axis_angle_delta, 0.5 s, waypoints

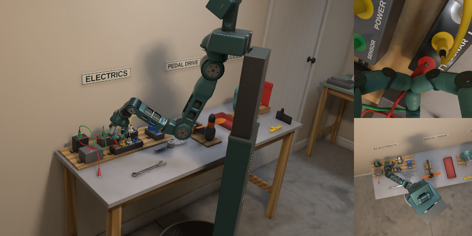R 518 112 886, 23 12 -97, -83 55 -13, 1, tips 0 -10 137, 5 3 135, -9 5 137. Base. Camera -291 1584 1773, 28 -87 -41, -93 -35 9

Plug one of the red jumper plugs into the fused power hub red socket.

position: 0.1 0.8 -1.2; rotation: -0.27 -0.87 0.42 0.1; gripper: 0.0; thumb: 0.0 0.6 -0.5; index: -0.5 -0.3 -0.4; middle: 0.8 -0.5 -0.7
base: 0.0 0.0 0.0
